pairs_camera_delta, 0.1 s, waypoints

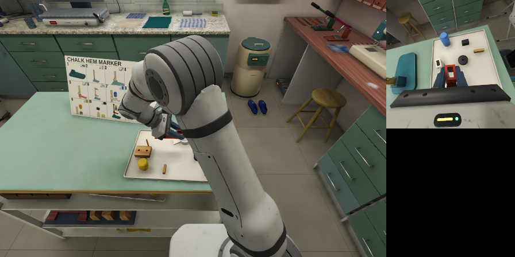R -48 21 725, 69 42 59, -3 83 -55, 23. Base. Camera 667, 0 -68 -73

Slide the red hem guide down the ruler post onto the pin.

position x=+0 y=-21 z=-1 rotation rx=+6.5 ry=+5.0 rz=+16.0 grip=-22 | base forward=+0 left=+0 turn_left=+0.0
